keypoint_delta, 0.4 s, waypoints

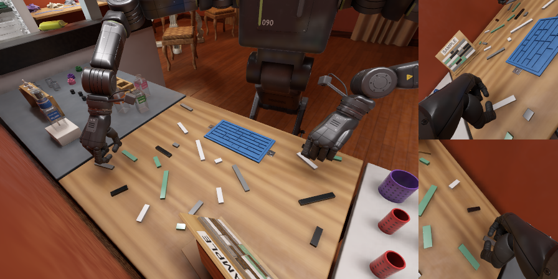R -324 445 433, 4 99 11, -35 11 -93, 3, tips 18 33 104, 19 58 104, 6 44 72, -10 41 65, -21 40 58. L 270 444 398, 1 100 0, 84 -1 54, 3, tips 18 -32 104, 19 -58 105, 6 -44 73, -10 -41 65, -21 -39 58. Base. Camera 490, -4 67 74, 100 6 0

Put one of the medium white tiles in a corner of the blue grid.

R450528500503498509498500494t499496502i499507503m499500502r500500501l501500501 L498528516507500503492500500t500504502i499494503m500500501r500500502l501500501 B500500500
